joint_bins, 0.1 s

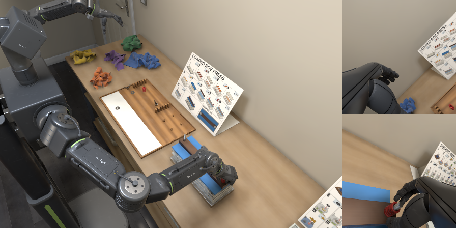R joints 52 71 -64 79 55 -49 48, 556 -526 154, 2 4 -100, 87 -50 -1, 30, tips 13 18 105, 20 61 105, 5 60 105, -8 34 55, -18 33 50. L joints 138 79 -115 113 83 -64 31, 512 345 452, 20 -2 -98, -98 9 -20, 81, tips 13 10 103, 18 -89 104, 3 -90 105, -11 -90 102, -24 -88 86. Torso joints 861. Base. Camera 69 -852 1082, 39 58 -71, 83 -56 0

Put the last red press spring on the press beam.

130 130 129 130 130 125 127 94 128 128 128 128 128 128 128 128 128 128 128 128 128 128 128 128 128 128 128 128 128 128 255 128 128 128 128 128 128 128 128 128 128 128 128 128 128 128 128 128 128 128
